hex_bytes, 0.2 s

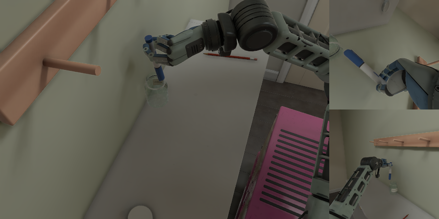R -50 417 484, -85 12 51, -50 11 -86, 12, tips 13 26 105, 20 51 105, 5 51 105, -8 34 48, -18 34 44. Camera 648, -4 80 59, 100 5 0

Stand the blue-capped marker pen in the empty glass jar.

82A7AD8817FB7A57EEFE3800800800800800800800800800800800800800800800
